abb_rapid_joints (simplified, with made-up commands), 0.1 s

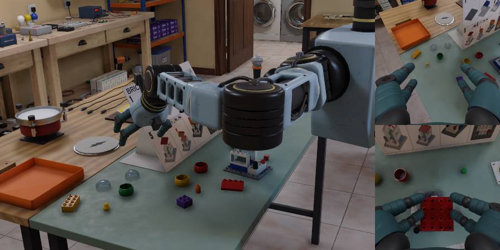R joints 63 42 -86 122 -144 81 -12, 457 -92 99, 50 4 -87, 8 -100 0, 38, tips 19 -27 111, 19 27 112, -19 30 114, -19 -32 115. L joints 78 110 -79 134 -93 44 -82, 442 359 259, 66 -22 -72, -32 -95 0, 85, tips 19 51 131, 19 -50 131, -19 -50 131, -19 50 131. Torso joints 704. Base. Camera -382 1065 669, 64 -68 -35, -74 -67 -4
T_ROB_R: MoveAbsJ [62.7,41.9,-86.4,122.4,-144.3,81.3,-11.9], v10, fine, tool0;
T_ROB_R: g_MoveTo 38.2;
T_ROB_R: Set_thumb [18.6,-27.1,111.4];
T_ROB_R: Set_index [18.6,27.3,111.6];
T_ROB_R: Set_middle [-18.6,30.4,113.9];
T_ROB_R: Set_ring [-18.6,-32.4,115.4];
T_ROB_L: MoveAbsJ [78.3,109.9,-78.7,133.6,-92.7,43.9,-81.8], v10, fine, tool0;
T_ROB_L: g_MoveTo 84.8;
T_ROB_L: Set_thumb [18.6,50.7,130.9];
T_ROB_L: Set_index [18.6,-50.3,131.2];
T_ROB_L: Set_middle [-18.6,-49.8,131.4];
T_ROB_L: Set_ring [-18.6,50.4,130.9];
Set_torso [704.0];
Set_base [0.0,0.0,0.0];

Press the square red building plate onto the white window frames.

T_ROB_R: MoveAbsJ [62.3,34.9,-86.9,118.7,-145.6,84.5,-8.7], v300, fine, tool0;
T_ROB_R: g_MoveTo 38.4;
T_ROB_R: Set_thumb [18.6,-27.1,111.6];
T_ROB_R: Set_index [18.6,27.5,111.7];
T_ROB_R: Set_middle [-18.6,17.8,99.8];
T_ROB_R: Set_ring [-18.6,-17.4,99.4];
T_ROB_L: MoveAbsJ [78.3,109.9,-78.7,133.7,-92.6,43.8,-81.9], v10, fine, tool0;
T_ROB_L: g_MoveTo 85.1;
T_ROB_L: Set_thumb [18.6,50.9,130.9];
T_ROB_L: Set_index [18.6,-50.7,131.1];
T_ROB_L: Set_middle [-18.6,-50.2,131.3];
T_ROB_L: Set_ring [-18.6,49.6,131.3];
